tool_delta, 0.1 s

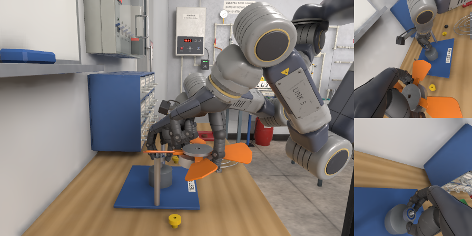R -41 264 691, 0 100 0, -78 0 62, 27, tips 10 25 123, 27 68 125, 6 67 125, -10 43 56, -22 42 51. L 43 163 432, 0 100 0, 71 0 -71, 63, tips 15 -7 124, 24 -84 125, 7 -85 125, -10 -43 56, -22 -42 51. Base. Camera 359, 0 21 98, 100 -2 0

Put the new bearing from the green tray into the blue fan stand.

R500500493502501501509t503495500i498504500m500505500r500499503l500499503 L500500499500500500485t503470496i498514498m500515497r500500500l501501501 B500500500
